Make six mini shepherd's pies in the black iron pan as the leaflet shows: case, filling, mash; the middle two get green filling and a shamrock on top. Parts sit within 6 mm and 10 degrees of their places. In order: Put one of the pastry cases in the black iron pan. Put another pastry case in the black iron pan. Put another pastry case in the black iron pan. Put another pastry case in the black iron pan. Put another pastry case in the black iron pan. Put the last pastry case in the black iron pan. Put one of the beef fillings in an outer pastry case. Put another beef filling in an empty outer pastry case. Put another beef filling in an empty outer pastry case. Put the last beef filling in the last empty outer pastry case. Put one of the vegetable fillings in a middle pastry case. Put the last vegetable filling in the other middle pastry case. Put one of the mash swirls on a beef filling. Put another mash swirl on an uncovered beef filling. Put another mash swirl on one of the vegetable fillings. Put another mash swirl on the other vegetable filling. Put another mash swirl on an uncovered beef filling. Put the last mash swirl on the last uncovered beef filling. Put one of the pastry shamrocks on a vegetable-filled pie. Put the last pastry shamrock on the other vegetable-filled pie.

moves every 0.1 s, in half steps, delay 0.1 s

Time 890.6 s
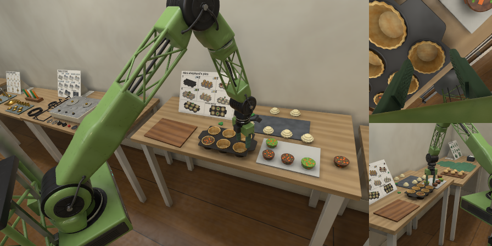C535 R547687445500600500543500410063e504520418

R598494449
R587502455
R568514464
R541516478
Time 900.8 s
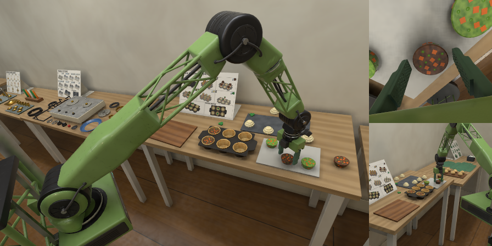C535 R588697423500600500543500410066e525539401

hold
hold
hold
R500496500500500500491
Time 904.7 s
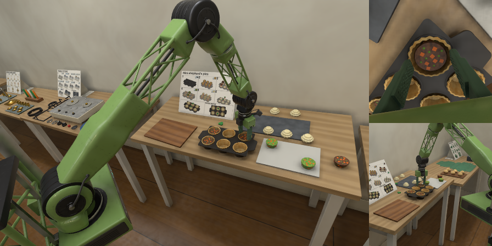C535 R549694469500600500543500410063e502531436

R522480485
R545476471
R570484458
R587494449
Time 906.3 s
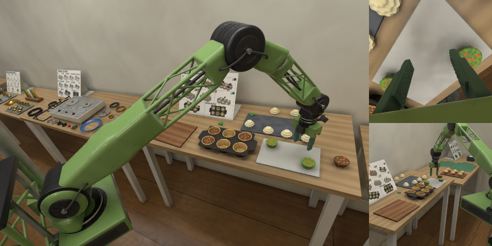C535 R613689429499600500543500410063e531551400

R588498445
R588498448
R588498445
R577506451
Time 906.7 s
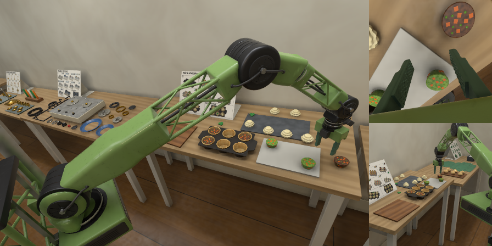C535 R632688418499600500543500410063e539564391

R562516462
R539518478
R517510491
hold
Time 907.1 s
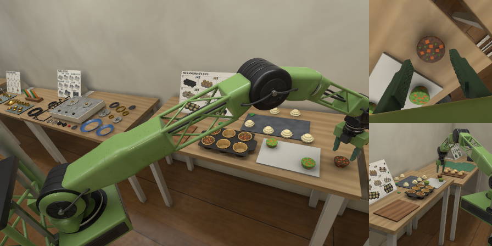C535 R643691411499600500543500410063e543574387

hold
hold
hold
R497518503500500500509
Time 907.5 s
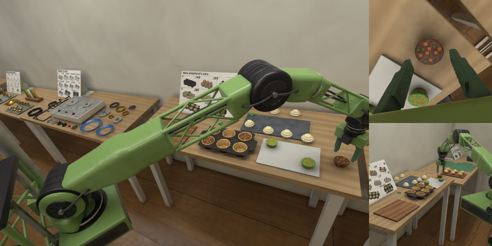C535 R643690411500600500543500410063e543574388

R494538503
R496542502
R499530501
R500518500
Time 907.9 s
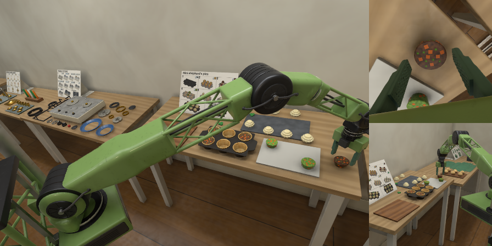C535 R642697411500600500543500410072e544578388

R500516500
hold
hold
hold
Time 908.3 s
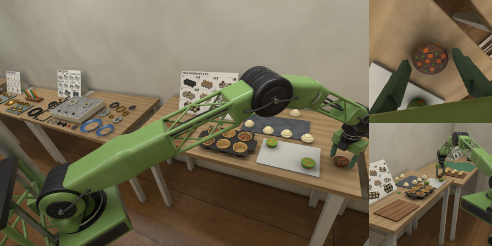C535 R642700411500600500543500410072e545579388

R500500500500500500477
hold
hold
hold
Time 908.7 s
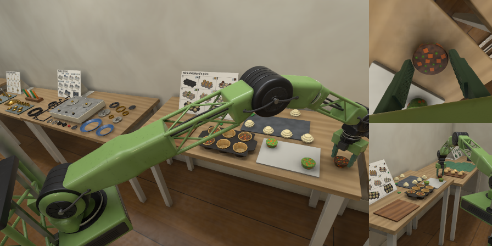C535 R642700411500600500543500410057e545579388

hold
hold
R500496500
R499478501500500500490
R489456503
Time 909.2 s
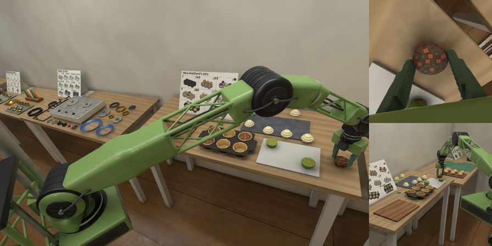C535 R642699411500600500543500410056e544578388

R460440515
R430440526
R410452534
R400470536
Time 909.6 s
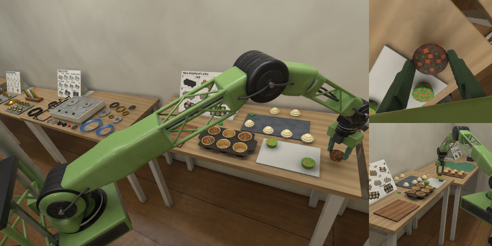C535 R632688415500600500543500410056e537558391

R396482538
R396488538
R394492539
R396496538
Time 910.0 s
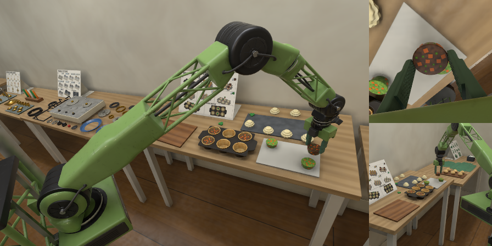C535 R610684423500600500543500410056e527541398

R396496538
R396498538
R394496539500500500500
R396496538
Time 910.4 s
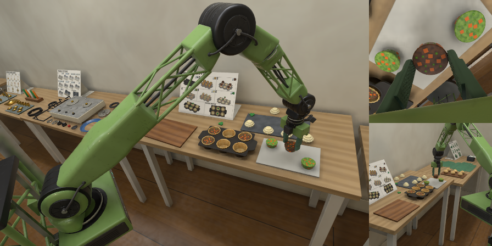C535 R587684431500600500543500410056e518529405

R396496538
R396498538
R396498538
R396496538
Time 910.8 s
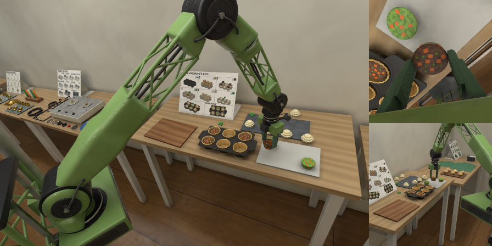C535 R565683439501600500543500410056e508521413

R396498538
R400500536
R418508531
R440518521
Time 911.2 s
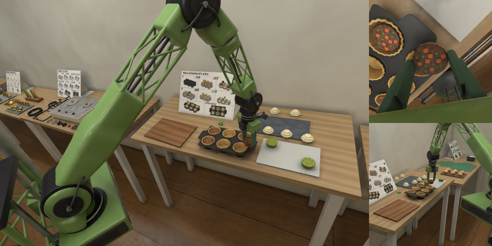C535 R543683447501600500543500410056e499515422

R471516511
hold
hold
R500500500
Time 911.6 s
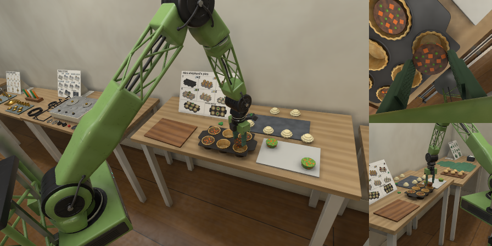C535 R537685449500600500543500410056e498516424

hold
hold
R500518500
R500536500
R500540500
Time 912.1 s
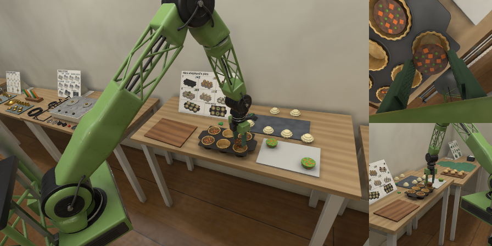C535 R537688449500600500543500410056e500519425

R500528500
R499518499
R500514500
R500508500
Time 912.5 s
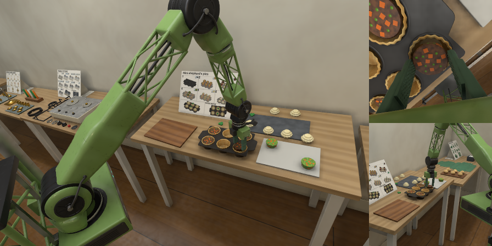C535 R537694449500600500543500410056e502523427

hold
hold
hold
R500498500500500500514
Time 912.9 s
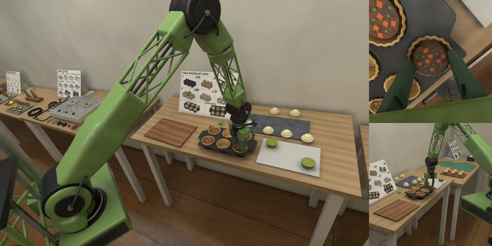C535 R537694449500600500543500410056e502523427

R500498500500500500507
hold
hold
hold
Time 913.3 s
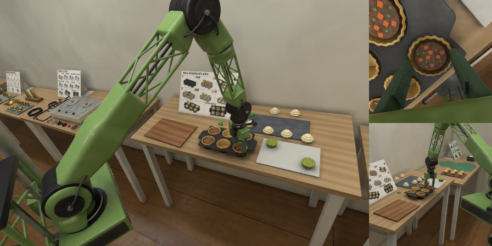C535 R537694449500600500543500410063e502523427

hold
R510492501
R527478503
R553472505
R578478506
R597486507
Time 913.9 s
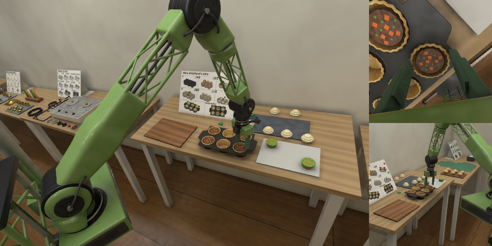C535 R545690450500600500543500410063e504523424

R602488506
R602488509
R602490509
R591498507
